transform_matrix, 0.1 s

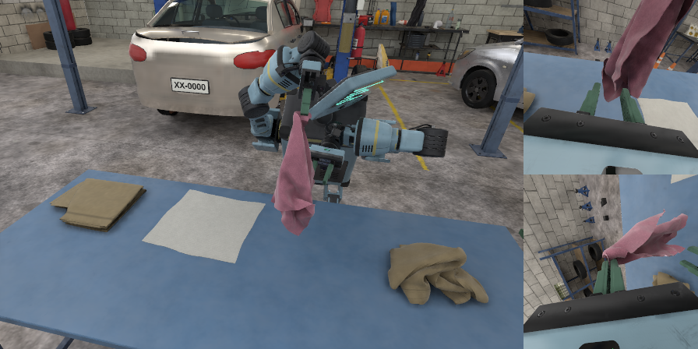R 613 -50 1306, 76 1 -65, -64 -9 -76, 3. L 551 7 1073, 92 -18 -35, -20 -98 0, 36. Base. Camera 1420 2 1588, -84 -17 -51, -21 98 2
right matrix: 0.065 -0.643 0.763 0.613 -0.996 -0.093 0.006 -0.050 0.067 -0.760 -0.647 1.306; gripper: 0.003
left matrix: 0.342 -0.196 0.919 0.551 -0.066 -0.981 -0.185 0.007 0.937 0.002 -0.348 1.073; gripper: 0.036
base: 0.000 0.000 0.000

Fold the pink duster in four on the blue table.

right matrix: 0.064 -0.643 0.763 0.613 -0.996 -0.092 0.006 -0.050 0.067 -0.760 -0.646 1.306; gripper: 0.000
left matrix: 0.342 -0.198 0.919 0.562 -0.067 -0.980 -0.186 0.004 0.937 0.003 -0.348 1.068; gripper: 0.033
